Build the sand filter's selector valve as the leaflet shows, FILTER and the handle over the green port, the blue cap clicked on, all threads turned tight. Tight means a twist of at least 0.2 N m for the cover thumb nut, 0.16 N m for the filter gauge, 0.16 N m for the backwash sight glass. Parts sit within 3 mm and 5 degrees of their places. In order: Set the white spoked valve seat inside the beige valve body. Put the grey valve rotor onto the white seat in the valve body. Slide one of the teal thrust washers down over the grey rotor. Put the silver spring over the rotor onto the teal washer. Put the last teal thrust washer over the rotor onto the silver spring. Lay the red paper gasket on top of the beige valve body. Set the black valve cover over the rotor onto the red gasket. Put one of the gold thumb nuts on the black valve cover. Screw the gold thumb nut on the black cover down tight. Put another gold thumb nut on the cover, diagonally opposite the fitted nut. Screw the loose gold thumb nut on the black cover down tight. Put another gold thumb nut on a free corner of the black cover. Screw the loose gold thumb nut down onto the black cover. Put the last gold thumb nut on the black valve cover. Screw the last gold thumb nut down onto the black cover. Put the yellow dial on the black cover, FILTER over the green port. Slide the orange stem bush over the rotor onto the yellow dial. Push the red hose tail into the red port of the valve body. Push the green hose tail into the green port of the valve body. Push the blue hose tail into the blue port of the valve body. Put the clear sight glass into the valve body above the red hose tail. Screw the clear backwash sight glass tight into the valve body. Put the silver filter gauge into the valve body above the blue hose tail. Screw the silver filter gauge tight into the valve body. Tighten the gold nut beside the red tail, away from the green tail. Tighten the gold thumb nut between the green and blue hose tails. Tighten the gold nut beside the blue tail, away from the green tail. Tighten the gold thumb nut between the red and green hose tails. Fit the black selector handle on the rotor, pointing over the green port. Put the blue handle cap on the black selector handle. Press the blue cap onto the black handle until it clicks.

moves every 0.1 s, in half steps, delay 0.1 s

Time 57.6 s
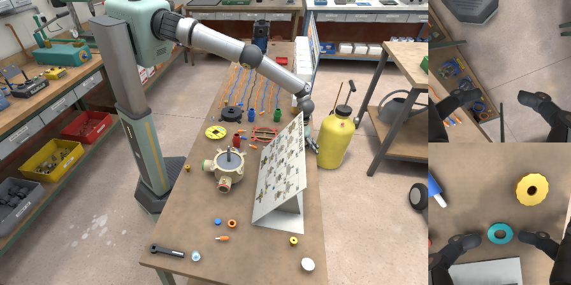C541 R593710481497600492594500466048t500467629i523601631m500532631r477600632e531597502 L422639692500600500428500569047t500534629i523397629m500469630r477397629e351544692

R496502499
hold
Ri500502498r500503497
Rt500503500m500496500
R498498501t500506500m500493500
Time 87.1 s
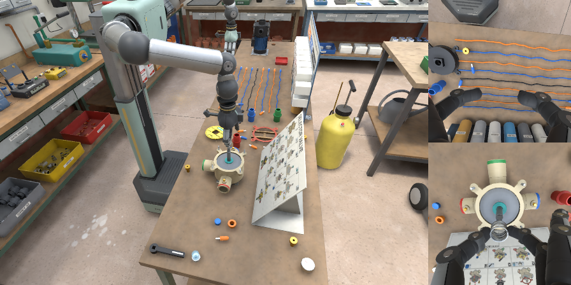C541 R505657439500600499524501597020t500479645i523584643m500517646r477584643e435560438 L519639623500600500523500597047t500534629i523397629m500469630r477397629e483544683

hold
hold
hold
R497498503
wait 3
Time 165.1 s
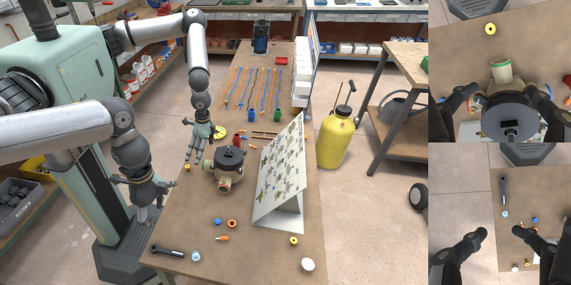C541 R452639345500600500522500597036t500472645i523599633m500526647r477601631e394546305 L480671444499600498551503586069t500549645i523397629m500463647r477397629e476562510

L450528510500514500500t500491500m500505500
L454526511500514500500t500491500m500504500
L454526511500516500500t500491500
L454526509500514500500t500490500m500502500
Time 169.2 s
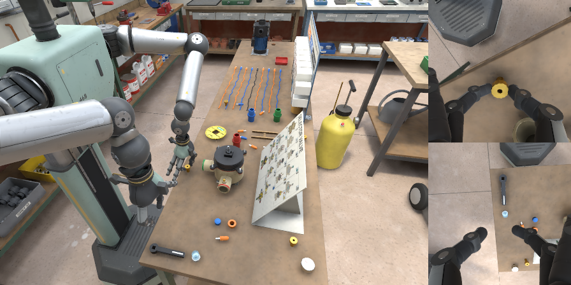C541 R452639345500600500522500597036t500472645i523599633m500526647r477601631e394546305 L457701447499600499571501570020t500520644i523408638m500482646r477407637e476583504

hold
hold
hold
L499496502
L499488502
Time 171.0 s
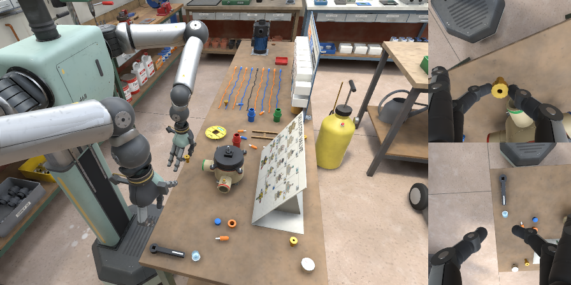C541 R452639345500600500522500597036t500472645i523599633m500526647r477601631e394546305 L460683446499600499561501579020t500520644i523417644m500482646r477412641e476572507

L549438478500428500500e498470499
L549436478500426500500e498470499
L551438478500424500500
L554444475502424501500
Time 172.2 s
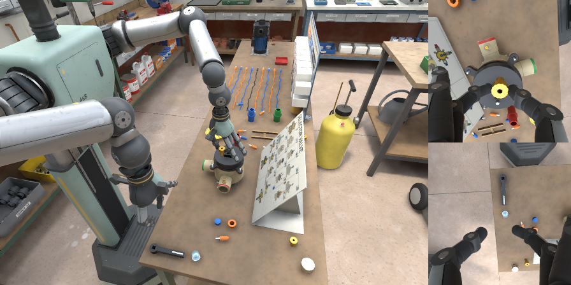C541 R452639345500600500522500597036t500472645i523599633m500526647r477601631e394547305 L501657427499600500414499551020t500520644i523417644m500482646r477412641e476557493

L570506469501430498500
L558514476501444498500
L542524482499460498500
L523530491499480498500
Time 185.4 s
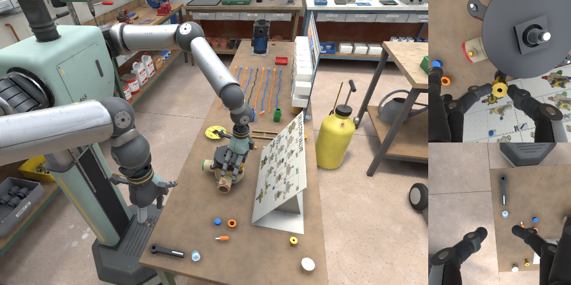C541 R452639345500600500522500597036t500472645i523599633m500526647r477601631e394546305 L516672420499600498567502574019t500519644i523414642m500483646r477420644e474565475

L498496501501614498500i500504502m500528486r500502501e499502496
L498496501501614498500e499506496
L498496501500610500500t500483493i500501500m500524489e500504494
L498498501500574500500t500493498i500499500m500511497r500500499
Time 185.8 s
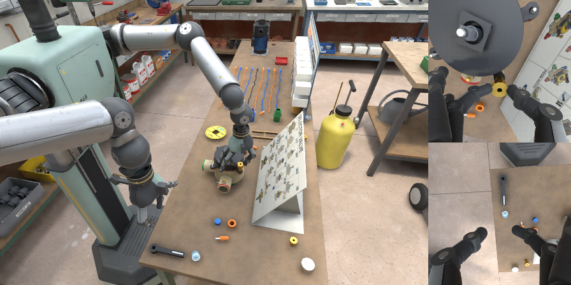C541 R452639345500600500522500597036t500472645i523599633m500526647r477601631e394547305 L516671420499600499600501498019t500519644i523419644m500482646r477422645e474565475

L498496501500532500500t500501500m500500501r500499499
Li500499500m500499500
L498498501t500501500
Lm500500499r500499500
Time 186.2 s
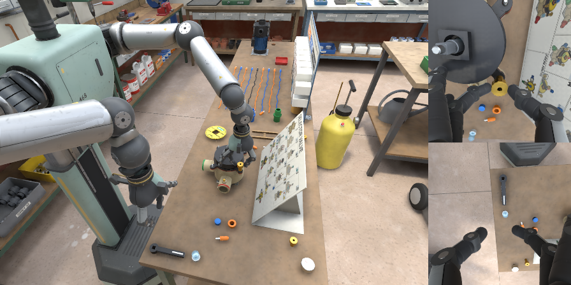C541 R452639344500600500522500597036t500472645i523599633m500526647r477601631e394546305 L516671420499600499597501475024t500521645i523418644m500480647r477421644e474564474

Lt500502499m500499499
Lt500504499m500497499
hold
L497498503500488500500t500502500i500499499m500498500r500499500
L497498503500444500500t500501501i500491494m500498501r500488494
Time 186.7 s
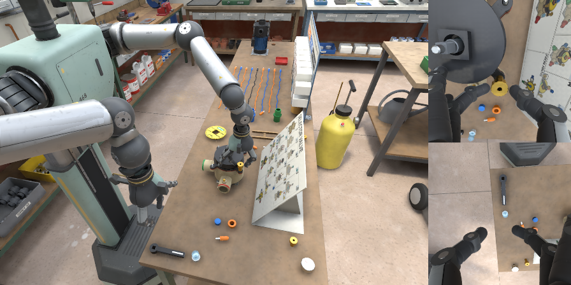C541 R452639344500600500522500597036t500472645i523599633m500526647r477601631e394546305 L516671420499600499597501476029t500524644i523418644m500478646r477420644e474564474

L497498503498404499500t500501501i500489493r500485491
L497500503498388499500t500501501i500487492r500483489
L499500504500386500500i500488491r500490492
L497500503499388502500i500490492r500491493
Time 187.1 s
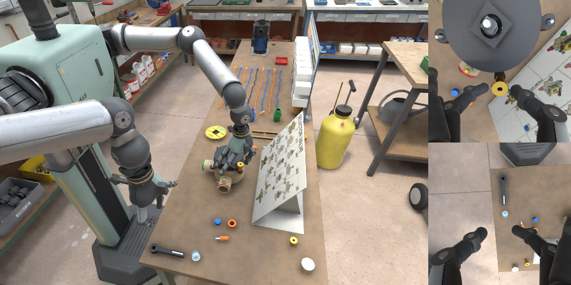C541 R452639345500600500522500597036t500472645i523599633m500526647r477601631e394546305 L516671420500600498590501543032t500526645i523407637m500476646r477406637e475569477

L498498501499386502500i500493494r500493494
L497496503499386502500r500493494e499518496
L497494503499388502500i500498498r500496496e500504492
L497494503500388500500r500497497e500502492
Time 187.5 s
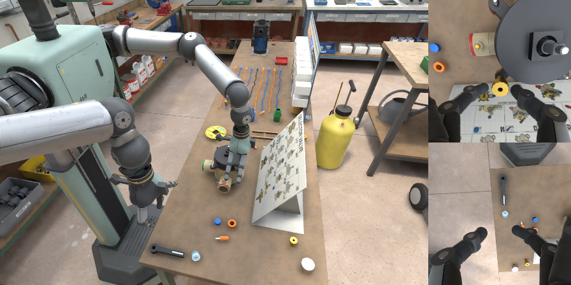C541 R452639344500600500522500597036t500472645i523599633m500526647r477601631e394546305 L516671420499600498528502596032t500526645i523399630m500476646r477399631e475574477

L498496501500386500500i500499499e496502491
L497500503498386501500e499504496
Re506504502 L499498504498388501500e499504496
L499498504500386500500e496500493
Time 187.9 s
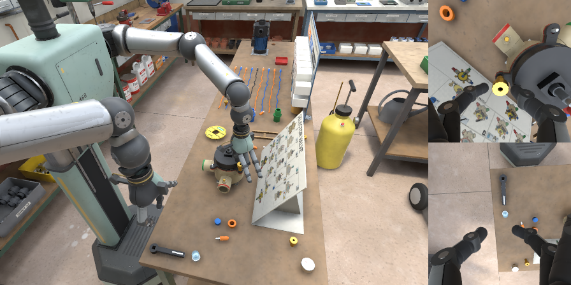C541 R452639344500600500522500597036t500472645i523599633m500526647r477601631e394546305 L516671420499600498447501585032t500526645i523398629m500476647r477397629e475574477

L498500501500386500500t500498500m500502500e498504491
L498498501498386499500t500495500m500505500e499508496
L497502503499398502500
L497502505499442502500t500495500m500505500
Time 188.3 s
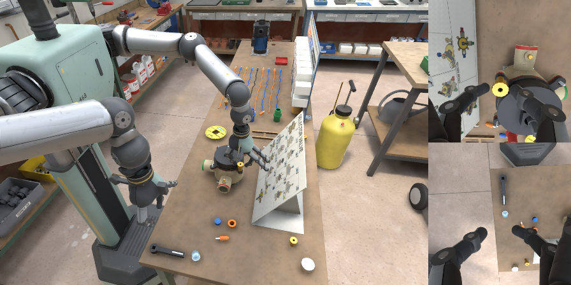C541 R452639344500600500522500597036t500472645i523599633m500526647r477601631e394546305 L516671420499600498401500516027t500524645i523398629m500478647r477397629e475575478

L497502503500482500500t500497499i500500501m500504499r500501501
L499498504t500491497i500504504m500515495r500505504
L497498503500516500500t500485493i500506505m500524489r500506505
L497498503498560499500t500482493i500508506m500526488r500506505
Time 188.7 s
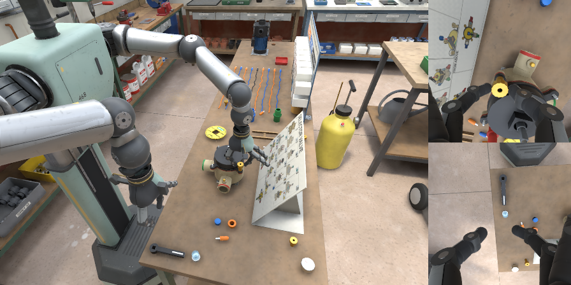C541 R452639344500600500522500597036t500472645i523599633m500526647r477601631e394546305 L516671420499600499400499501022t500521645i523399630m500481646r477400631e475576477

L499498504501600498500t500481492i500507506m500527487r500506505e501478490
L499496504501614498500t500480492i500506505m500529486r500506505
L499496504501616498500i500507504r500507505
L499496504500616500500i500507504r500507504
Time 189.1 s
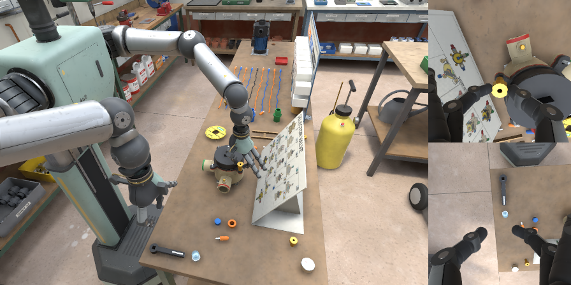C541 R452639344500600500522500597036t500472645i523599633m500526647r477601631e393547305 L516672420499600498426500567020t500520644i523407637m500482646r477406637e475573477

L501496504500616500500r500507504
L501496502501618498500i500507504r500507504
L501496502499620498500i500507504r500507504e494468484
L501496502499620498500i500507504r500507504
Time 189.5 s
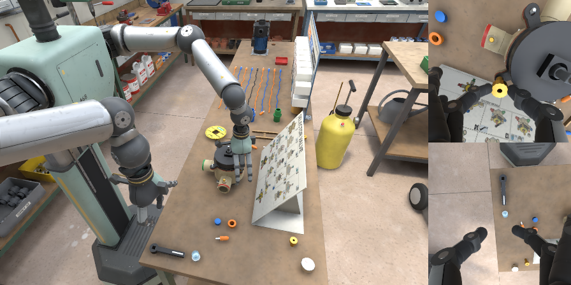C541 R452639345500600500522500597036t500472645i523599633m500526647r477601631e394547305 L516672420499600499503501600020t500520644i523415641m500482646r477415641e474567475

L501496502501620498500
L499494502501616498500i500504502r500504502
L499494502501614498500e495488488
L499496502501612498500e498500493
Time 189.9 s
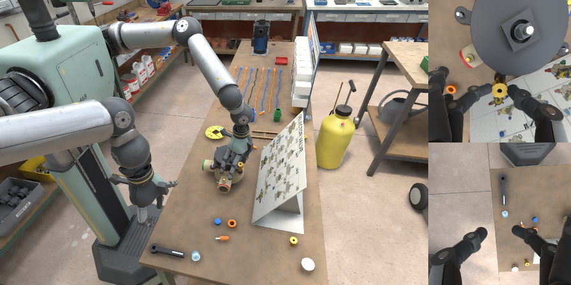C541 R452639344500600500522500597036t500472645i523599633m500526647r477601631e394547305 L516672420499600499580502560020t500520644i523420645m500482646r477421645e473561473

L499496502498608499500t500484494i500501500m500524490e501506498
L498494499498574499500t500494498i500499500m500510497
L498496499501528498500t500501500m500500501r500499500e501508498
Lm500500499
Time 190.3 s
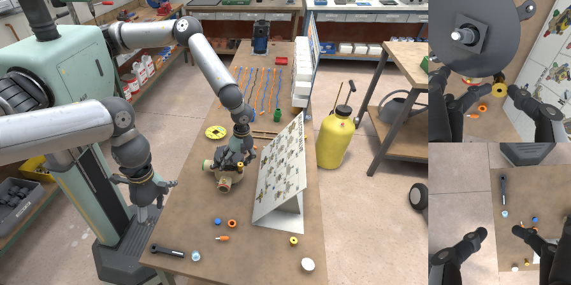C541 R452639345500600500522500598036t500472645i523599633m500526647r477601631e394547305 L516672420499600498600501502021t500520644i523421645m500481646r477421645e473560473

L498496501500500500500m500500499
Lt500501500m500500499
Lt500502500m500499500
L497500503500498500500t500503500m500498500
L497500503500468500500e506532508
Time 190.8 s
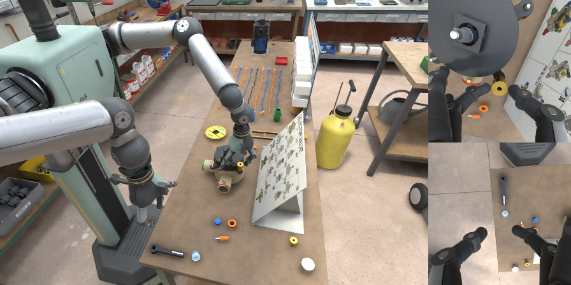C541 R452639344500600500522500597036t500472645i523599633m500526647r477601631e394547305 L516671420499600498600501501026t500522644i523420645m500479646r477420645e473561473

L497500503500428500500t500501500i500499499r500499499e512552518
L498502506499402502500t500501500i500490494m500498500r500490494
L499500504499398502500t500501500i500488493r500488493
L498498501500396500500i500486492r500486492
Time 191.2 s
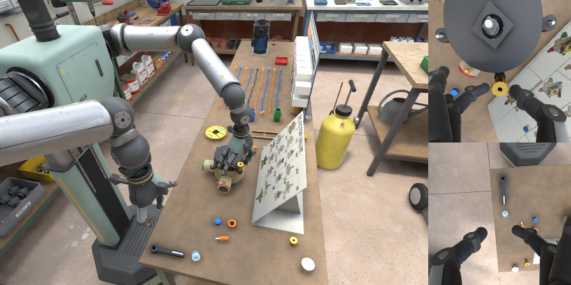C541 R452639345500600500522500597036t500472645i523599633m500526647r477601631e394547305 L516672420499600498590502544029t500524645i523419644m500477646r477419644e474568476

L496496501500396500500t500501500i500487491r500488491e501522498
L495496503500394500500t500501500i500490492r500490492
L497494503499394502500i500493494r500492493
L499496504498396501500i500495495r500494495e501510498
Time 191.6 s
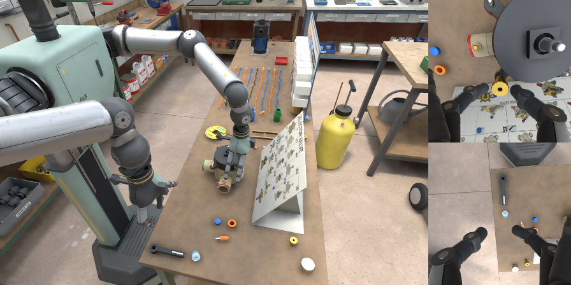C541 R452639344500600500522500597036t500472645i523599633m500526647r477601631e394547305 L516671420499600499533502594031t500525645i523403634m500476646r477404634e475573477

L499498502500396500500
L498498501500396500500e499502489
L496500501499396502500e496500491
Re505498503 L499496504498398499500e500498494
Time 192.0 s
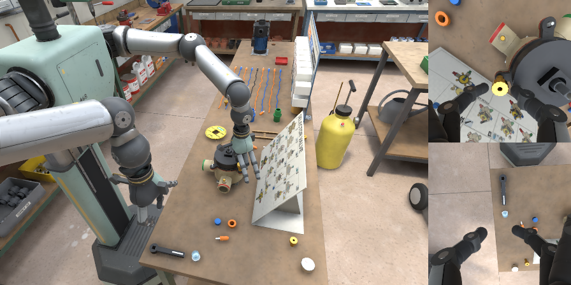C541 R452639345500600500522500597036t500472645i523599633m500526647r477601631e394547305 L516671420499600499456501590032t500526645i523398629m500476646r477398629e475575477

L497498503498396499500e501498496
L499498504498394499500t500497500m500504500
L497506503499398502500t500496500
L497502503499426502500m500504500e498518493
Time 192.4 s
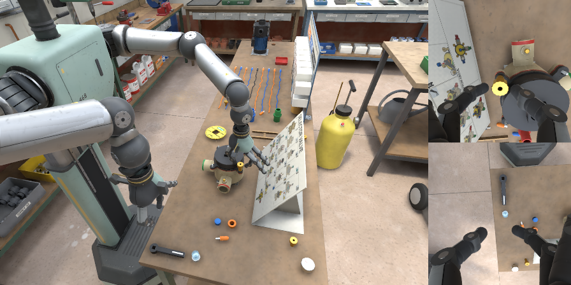C541 R452639345500600500522500597036t500472645i523599633m500526647r477601631e394546305 L516671420500600498406500534031t500525645i523398629m500476646r477398629e475575478

L498500501500468500500t500496500m500504500
Lt500499500m500502500
L497498503500502500500t500491497i500501501m500514495r500503503
L497498503500536500500t500483494i500503503m500525489r500506505
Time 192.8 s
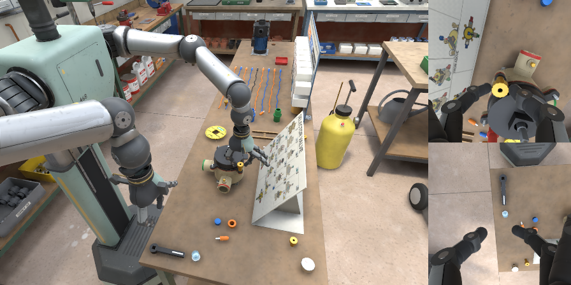C541 R452639344500600500522500597036t500472645i523599633m500526647r477601631e394546305 L516672420499600499400499500024t500523645i523398629m500480647r477398629e475577478

L497498503500584500500t500480491i500506505m500530485
L498496501500612500500t500481492i500506505m500528486r500506505e497474487
Re506502502 L497496503499620498500t500480492i500506505m500529486r500506505
L497496503499618498500i500506505r500507505
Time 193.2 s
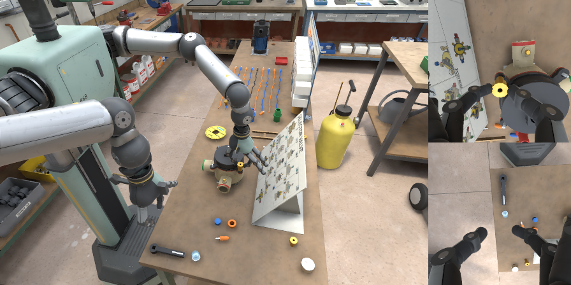C541 R453639345500600500522500597036t500472645i523599633m500526647r477601631e393547305 L516672420499600499413500550019t500520644i523402633m500483645r477403634e475573477

L499496504500618500500i500507505r500507505
L497496503501618498500
L499496502501620498500t500481492i500507504r500505503
L499496504501620498500i500507504
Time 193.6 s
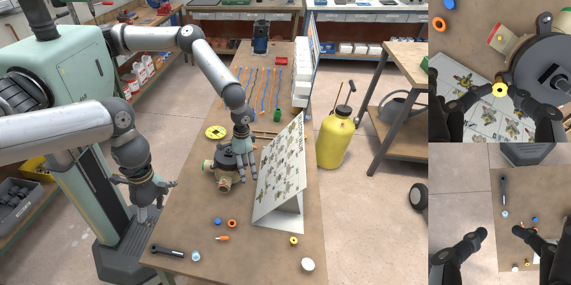C541 R452639344500600500522500597036t500472645i523599633m500526647r477601631e394547305 L516672420499600498484502599019t500520644i523409638m500483646r477410639e474567476

L499496504501620498500i500507504
L499496504501618498500i500507504r500503502
L499496504501616498500i500507503r500503502e495488488
L499496504501614498500e498500493
